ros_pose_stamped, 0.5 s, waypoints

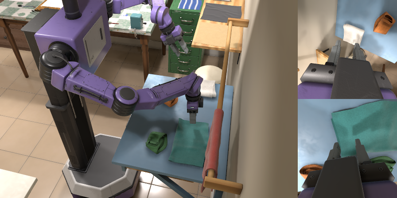R 584 -31 848, 9 -5 -99, 9 -99 6, 41. L 483 169 1075, 52 0 -86, -86 0 -52, 35. Base. Camera 648 -963 1865, -21 69 -70, 97 26 -3
right_pose: {position: {x: 0.5842, y: -0.0310, z: 0.8483}, orientation: {x: 0.997, y: 0.049, z: 0.044, w: 0.027}}
right_gripper: {position: 0.0411}
left_pose: {position: {x: 0.4834, y: 0.1687, z: 1.0751}, orientation: {x: -0.682, y: 0.680, z: -0.192, w: 0.188}}
left_gripper: {position: 0.0345}
base: {forward: 0.0000, left: 0.0000, turn_left: 0.000}

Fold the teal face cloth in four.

right_pose: {position: {x: 0.5905, y: -0.0115, z: 0.8369}, orientation: {x: 0.998, y: 0.001, z: 0.047, w: 0.030}}
left_pose: {position: {x: 0.4854, y: 0.1738, z: 1.0902}, orientation: {x: -0.682, y: 0.679, z: -0.193, w: 0.190}}
base: {forward: 0.0000, left: 0.0000, turn_left: 0.001}
